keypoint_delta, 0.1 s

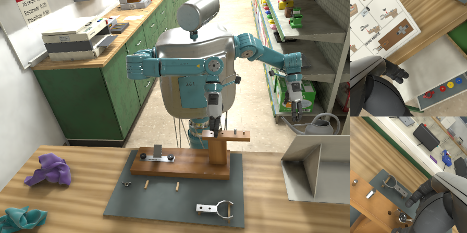R 74 605 743, 0 100 1, -24 1 -97, 27, tips 15 18 124, 15 76 125, 6 43 74. L 433 730 978, -1 99 13, -4 -13 99, 96, tips 15 12 123, 21 -106 124, 4 -106 125. Base. Camera 812, -8 58 81, 99 13 0

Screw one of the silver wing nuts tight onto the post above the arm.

R501500500474500505525500498t500500500i500500500m500500500 L500500500500500501500501501
